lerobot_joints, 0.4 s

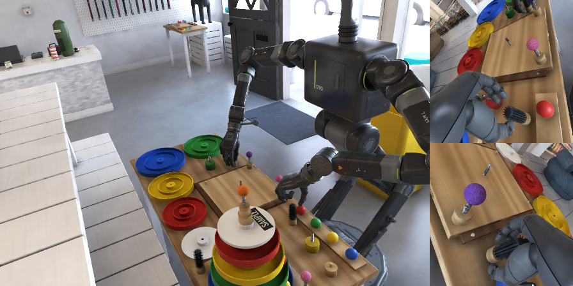R joints 39 77 -84 112 42 -17 22, 331 -307 26, 0 1 -100, 80 60 1, 39, tips 15 20 124, 24 74 126, 6 74 125, -10 40 66, -22 39 60. L joints 50 62 -80 124 55 -42 7, 335 147 104, 0 -1 -100, -51 86 -1, 39, tips 15 -20 124, 24 -74 125, 6 -74 125, -10 -40 66, -21 -39 60. Torso joints 317. Base. Camera 890 880 845, -33 -81 -48, -90 42 -10
{"right_j1.pos": 39.5, "right_j2.pos": 77.4, "right_j3.pos": -84.5, "right_j4.pos": 112.3, "right_j5.pos": 42.3, "right_j6.pos": -17.4, "right_j7.pos": 21.9, "right_grip.pos": 41, "right_thumb_x.pos": 14.8, "right_thumb_y.pos": 19.5, "right_thumb_z.pos": 124.1, "right_index_x.pos": 24.1, "right_index_y.pos": 73.7, "right_index_z.pos": 125.9, "right_middle_x.pos": 5.9, "right_middle_y.pos": 73.7, "right_middle_z.pos": 125.3, "right_ring_x.pos": -10.2, "right_ring_y.pos": 40.4, "right_ring_z.pos": 65.9, "right_little_x.pos": -21.6, "right_little_y.pos": 39.2, "right_little_z.pos": 59.6, "left_j1.pos": 50.1, "left_j2.pos": 62.0, "left_j3.pos": -80.0, "left_j4.pos": 124.4, "left_j5.pos": 54.9, "left_j6.pos": -41.8, "left_j7.pos": 6.8, "left_grip.pos": 41, "left_thumb_x.pos": 15.1, "left_thumb_y.pos": -19.9, "left_thumb_z.pos": 124.0, "left_index_x.pos": 23.8, "left_index_y.pos": -73.9, "left_index_z.pos": 125.3, "left_middle_x.pos": 6.2, "left_middle_y.pos": -73.8, "left_middle_z.pos": 125.0, "left_ring_x.pos": -10.1, "left_ring_y.pos": -40.1, "left_ring_z.pos": 66.2, "left_little_x.pos": -21.3, "left_little_y.pos": -38.8, "left_little_z.pos": 59.8, "t1.pos": 316.8, "forward.pos": 0.0, "left.pos": 0.0, "turn_left.pos": 0.0}

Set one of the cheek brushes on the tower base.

{"right_j1.pos": 38.9, "right_j2.pos": 77.1, "right_j3.pos": -84.2, "right_j4.pos": 112.0, "right_j5.pos": 41.4, "right_j6.pos": -17.3, "right_j7.pos": 22.5, "right_grip.pos": 33, "right_thumb_x.pos": 14.8, "right_thumb_y.pos": 24.5, "right_thumb_z.pos": 124.1, "right_index_x.pos": 24.1, "right_index_y.pos": 66.7, "right_index_z.pos": 124.9, "right_middle_x.pos": 5.9, "right_middle_y.pos": 68.7, "right_middle_z.pos": 125.3, "right_ring_x.pos": -10.3, "right_ring_y.pos": 40.7, "right_ring_z.pos": 65.9, "right_little_x.pos": -21.3, "right_little_y.pos": 39.3, "right_little_z.pos": 59.6, "left_j1.pos": 50.1, "left_j2.pos": 62.0, "left_j3.pos": -80.0, "left_j4.pos": 124.4, "left_j5.pos": 54.9, "left_j6.pos": -41.8, "left_j7.pos": 6.8, "left_grip.pos": 40, "left_thumb_x.pos": 14.8, "left_thumb_y.pos": -19.1, "left_thumb_z.pos": 124.0, "left_index_x.pos": 23.9, "left_index_y.pos": -73.8, "left_index_z.pos": 125.3, "left_middle_x.pos": 6.2, "left_middle_y.pos": -73.6, "left_middle_z.pos": 124.9, "left_ring_x.pos": -10.2, "left_ring_y.pos": -40.3, "left_ring_z.pos": 65.6, "left_little_x.pos": -21.0, "left_little_y.pos": -38.8, "left_little_z.pos": 59.8, "t1.pos": 316.8, "forward.pos": -0.1, "left.pos": 0.1, "turn_left.pos": 0.0}
